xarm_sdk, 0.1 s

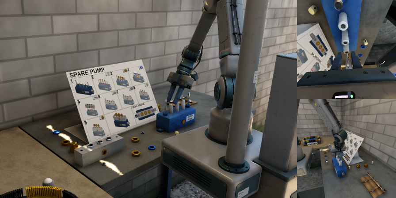R 415 -53 130, -6 49 -87, -99 -12 0, 27. Base. Camera -537 844 587, 74 -59 -33, -61 -79 4
arm.set_servo_cartesian([415.0, -52.6, 129.9, -179.8, 29.5, -82.8])
arm.set_gripper_position(210)
base.move(0.0, 0.0, 0.0)

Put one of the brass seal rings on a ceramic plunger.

arm.set_servo_cartesian([414.0, -24.6, 164.0, -179.8, 27.4, -90.2])
base.move(-0.1, 0.0, 0.0)
